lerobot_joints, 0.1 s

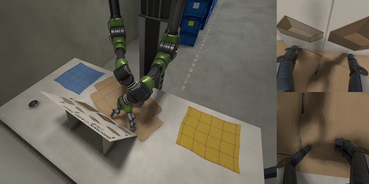R joints -43 15 72 32 -61 123, 431 168 20, 1 -1 -100, 0 -100 1, 61, tips 0 -39 145, 12 40 146, -12 39 146. L joints 6 6 85 44 -76 73, 585 191 46, 38 0 -93, 4 -100 2, 126, tips 0 75 146, 12 -74 147, -12 -74 147. Torso joints 713. Base. Camera 818 469 693, -54 -37 -76, -55 83 -2
{"right_j1.pos": -42.5, "right_j2.pos": 15.0, "right_j3.pos": 71.5, "right_j4.pos": 32.0, "right_j5.pos": -61.1, "right_j6.pos": 123.2, "right_grip.pos": 49, "right_thumb_x.pos": 0.0, "right_thumb_y.pos": -39.3, "right_thumb_z.pos": 144.9, "right_index_x.pos": 11.5, "right_index_y.pos": 39.6, "right_index_z.pos": 146.1, "right_middle_x.pos": -11.5, "right_middle_y.pos": 38.8, "right_middle_z.pos": 146.1, "left_j1.pos": 5.5, "left_j2.pos": 6.0, "left_j3.pos": 84.7, "left_j4.pos": 43.6, "left_j5.pos": -75.8, "left_j6.pos": 73.4, "left_grip.pos": 100, "left_thumb_x.pos": 0.0, "left_thumb_y.pos": 75.4, "left_thumb_z.pos": 145.8, "left_index_x.pos": 11.5, "left_index_y.pos": -73.7, "left_index_z.pos": 147.1, "left_middle_x.pos": -11.5, "left_middle_y.pos": -74.1, "left_middle_z.pos": 146.5, "t1.pos": 712.5, "forward.pos": 0.0, "left.pos": 0.0, "turn_left.pos": 0.0}

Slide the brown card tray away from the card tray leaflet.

{"right_j1.pos": -42.3, "right_j2.pos": 15.5, "right_j3.pos": 68.7, "right_j4.pos": 32.7, "right_j5.pos": -59.7, "right_j6.pos": 121.7, "right_grip.pos": 54, "right_thumb_x.pos": 0.0, "right_thumb_y.pos": -44.3, "right_thumb_z.pos": 145.9, "right_index_x.pos": 11.5, "right_index_y.pos": 41.1, "right_index_z.pos": 147.2, "right_middle_x.pos": -11.5, "right_middle_y.pos": 41.9, "right_middle_z.pos": 147.1, "left_j1.pos": 5.6, "left_j2.pos": 6.3, "left_j3.pos": 84.3, "left_j4.pos": 43.7, "left_j5.pos": -75.9, "left_j6.pos": 73.4, "left_grip.pos": 100, "left_thumb_x.pos": 0.0, "left_thumb_y.pos": 75.3, "left_thumb_z.pos": 145.8, "left_index_x.pos": 11.5, "left_index_y.pos": -74.1, "left_index_z.pos": 147.1, "left_middle_x.pos": -11.5, "left_middle_y.pos": -74.1, "left_middle_z.pos": 146.5, "t1.pos": 711.6, "forward.pos": 0.0, "left.pos": 0.0, "turn_left.pos": 0.0}
